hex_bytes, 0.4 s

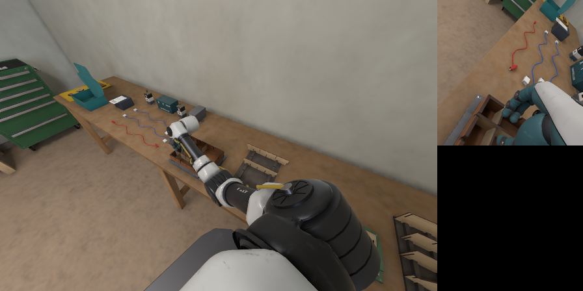R -219 610 552, 4 100 -3, -84 5 54, 25, tips 15 27 125, 24 67 126, 6 67 125, -10 40 66, -21 39 59. Base. Head -42 46. Camera 704, 0 73 69, 100 0 0

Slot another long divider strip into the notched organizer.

7EB7F38017FB807800BBD8008008008008008008008008008008008008008008008AAA026D5800800
